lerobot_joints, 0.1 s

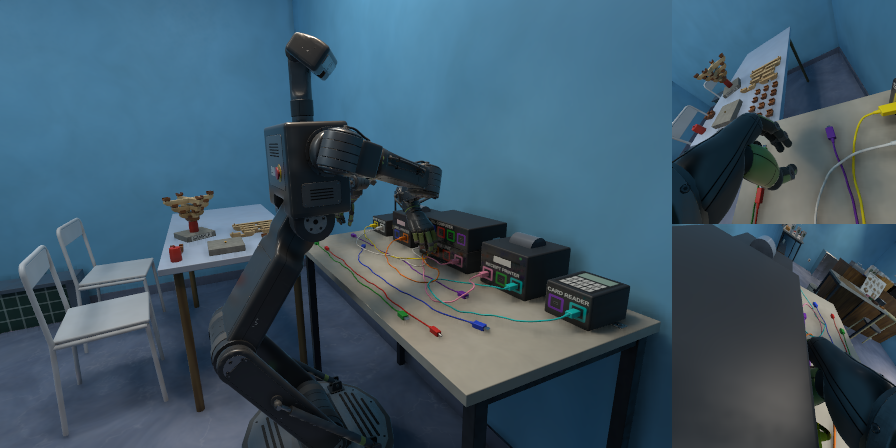R joints 72 -11 -101 58 -112 115 -2, 454 2 47, 13 -10 -99, -24 -97 7, 16, tips 14 32 124, 24 63 125, 6 64 125, -10 41 62, -21 39 57. L joints 99 58 -132 131 -110 103 11, 291 363 93, 8 11 -99, 37 -93 -7, 26, tips 15 -27 124, 24 -67 125, 6 -67 125, -10 -41 66, -21 -39 60. Torso joints 432. Base. Camera -275 -994 444, 35 91 -24, 93 -37 -5
{"right_j1.pos": 71.9, "right_j2.pos": -11.4, "right_j3.pos": -100.6, "right_j4.pos": 57.5, "right_j5.pos": -112.4, "right_j6.pos": 115.2, "right_j7.pos": -2.2, "right_grip.pos": 17, "right_thumb_x.pos": 14.2, "right_thumb_y.pos": 32.3, "right_thumb_z.pos": 123.6, "right_index_x.pos": 23.7, "right_index_y.pos": 63.3, "right_index_z.pos": 125.4, "right_middle_x.pos": 6.5, "right_middle_y.pos": 63.7, "right_middle_z.pos": 124.8, "right_ring_x.pos": -9.9, "right_ring_y.pos": 41.0, "right_ring_z.pos": 61.7, "right_little_x.pos": -21.4, "right_little_y.pos": 39.3, "right_little_z.pos": 56.5, "left_j1.pos": 99.2, "left_j2.pos": 57.8, "left_j3.pos": -132.4, "left_j4.pos": 131.0, "left_j5.pos": -110.1, "left_j6.pos": 102.9, "left_j7.pos": 10.6, "left_grip.pos": 27, "left_thumb_x.pos": 15.0, "left_thumb_y.pos": -26.6, "left_thumb_z.pos": 124.4, "left_index_x.pos": 23.7, "left_index_y.pos": -67.1, "left_index_z.pos": 125.3, "left_middle_x.pos": 6.4, "left_middle_y.pos": -67.2, "left_middle_z.pos": 125.1, "left_ring_x.pos": -9.8, "left_ring_y.pos": -40.5, "left_ring_z.pos": 65.6, "left_little_x.pos": -21.5, "left_little_y.pos": -38.8, "left_little_z.pos": 59.6, "t1.pos": 431.8, "forward.pos": 0.0, "left.pos": 0.0, "turn_left.pos": 0.0}

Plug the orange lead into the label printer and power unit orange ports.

{"right_j1.pos": 75.2, "right_j2.pos": -10.7, "right_j3.pos": -102.9, "right_j4.pos": 61.0, "right_j5.pos": -107.0, "right_j6.pos": 115.1, "right_j7.pos": 0.6, "right_grip.pos": 29, "right_thumb_x.pos": 15.2, "right_thumb_y.pos": 23.9, "right_thumb_z.pos": 124.6, "right_index_x.pos": 23.9, "right_index_y.pos": 67.1, "right_index_z.pos": 125.1, "right_middle_x.pos": 6.4, "right_middle_y.pos": 66.9, "right_middle_z.pos": 125.0, "right_ring_x.pos": -9.9, "right_ring_y.pos": 40.4, "right_ring_z.pos": 62.9, "right_little_x.pos": -21.1, "right_little_y.pos": 39.1, "right_little_z.pos": 58.5, "left_j1.pos": 97.9, "left_j2.pos": 57.2, "left_j3.pos": -130.4, "left_j4.pos": 129.9, "left_j5.pos": -105.2, "left_j6.pos": 103.1, "left_j7.pos": 16.7, "left_grip.pos": 27, "left_thumb_x.pos": 14.7, "left_thumb_y.pos": -27.0, "left_thumb_z.pos": 124.8, "left_index_x.pos": 23.7, "left_index_y.pos": -66.4, "left_index_z.pos": 125.2, "left_middle_x.pos": 6.4, "left_middle_y.pos": -66.4, "left_middle_z.pos": 125.0, "left_ring_x.pos": -9.9, "left_ring_y.pos": -40.6, "left_ring_z.pos": 65.8, "left_little_x.pos": -20.9, "left_little_y.pos": -38.9, "left_little_z.pos": 59.0, "t1.pos": 430.5, "forward.pos": -0.1, "left.pos": 0.0, "turn_left.pos": 0.0}
